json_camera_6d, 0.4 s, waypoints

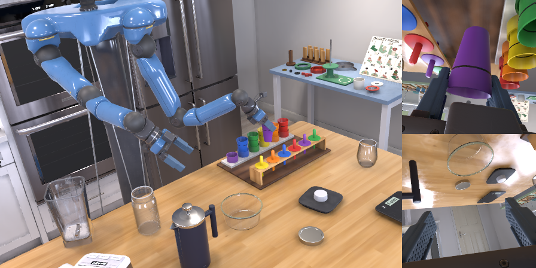R -58 88 1556, 80 58 14, 27 -56 79, 94. L 315 -36 1987, 66 54 52, -37 -38 85, 52. Base. Camera 1049, -11 -89 -44
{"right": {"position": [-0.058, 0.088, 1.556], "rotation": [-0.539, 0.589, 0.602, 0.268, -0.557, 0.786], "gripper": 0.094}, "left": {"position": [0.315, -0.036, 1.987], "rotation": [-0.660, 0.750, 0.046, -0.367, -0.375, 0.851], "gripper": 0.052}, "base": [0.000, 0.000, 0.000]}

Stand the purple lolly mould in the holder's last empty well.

{"right": {"position": [-0.059, 0.088, 1.556], "rotation": [-0.539, 0.590, 0.602, 0.268, -0.557, 0.786], "gripper": 0.094}, "left": {"position": [0.154, -0.034, 1.958], "rotation": [-0.661, 0.749, 0.045, -0.368, -0.377, 0.850], "gripper": 0.042}, "base": [0.000, 0.000, 0.000]}
